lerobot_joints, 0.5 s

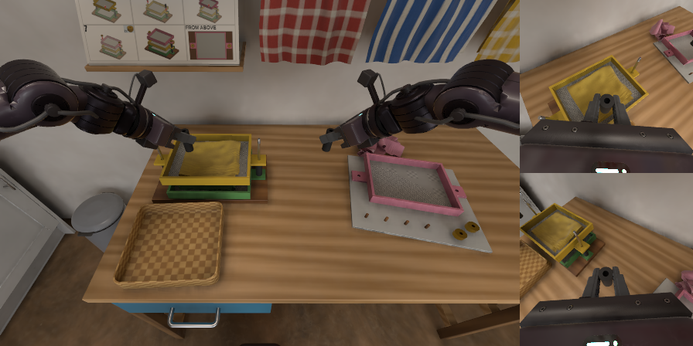R joints 124 61 -123 110 -37 6 -77, 593 -173 236, 54 46 -70, 65 -76 0, 21. L joints 107 65 -100 109 -47 3 -82, 591 185 235, 55 -45 -71, -64 -77 0, 21. Torso joints 683. Base. Head 0 47. Camera 135 2 593, 68 0 -73, 0 -100 0
{"right_j1.pos": 124.2, "right_j2.pos": 60.9, "right_j3.pos": -122.5, "right_j4.pos": 109.8, "right_j5.pos": -37.2, "right_j6.pos": 6.4, "right_j7.pos": -76.7, "right_grip.pos": 19, "left_j1.pos": 106.9, "left_j2.pos": 65.2, "left_j3.pos": -100.4, "left_j4.pos": 108.9, "left_j5.pos": -47.2, "left_j6.pos": 3.4, "left_j7.pos": -81.9, "left_grip.pos": 19, "t1.pos": 682.6, "forward.pos": 0.0, "left.pos": 0.0, "turn_left.pos": 0.0, "pan.pos": 0.0, "tilt.pos": 47.0}

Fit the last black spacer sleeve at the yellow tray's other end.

{"right_j1.pos": 124.3, "right_j2.pos": 61.1, "right_j3.pos": -122.6, "right_j4.pos": 109.9, "right_j5.pos": -37.2, "right_j6.pos": 6.4, "right_j7.pos": -76.8, "right_grip.pos": 0, "left_j1.pos": 106.9, "left_j2.pos": 65.2, "left_j3.pos": -100.4, "left_j4.pos": 109.0, "left_j5.pos": -47.2, "left_j6.pos": 3.3, "left_j7.pos": -81.8, "left_grip.pos": 0, "t1.pos": 682.7, "forward.pos": 21.6, "left.pos": 109.0, "turn_left.pos": 0.0, "pan.pos": 0.0, "tilt.pos": 47.0}
